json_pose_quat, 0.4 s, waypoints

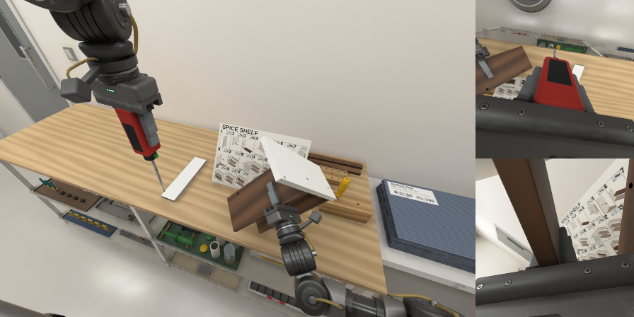R 558 -3 284, 89 41 21, 44 -64 -63, 15. L 418 278 534, 1 0 -100, 20 98 0, 42. Base. Head 12 42. Camera 134 18 773, 73 16 -67, 21 -98 0
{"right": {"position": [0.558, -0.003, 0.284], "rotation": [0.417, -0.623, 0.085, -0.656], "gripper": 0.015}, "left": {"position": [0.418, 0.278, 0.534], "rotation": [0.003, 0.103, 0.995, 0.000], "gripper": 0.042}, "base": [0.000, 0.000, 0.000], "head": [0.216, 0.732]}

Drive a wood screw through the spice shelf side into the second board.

{"right": {"position": [0.550, 0.013, 0.270], "rotation": [0.290, -0.667, -0.067, -0.683], "gripper": 0.000}, "left": {"position": [0.419, 0.270, 0.536], "rotation": [0.003, 0.107, 0.994, 0.000], "gripper": 0.032}, "head": [0.213, 0.732]}
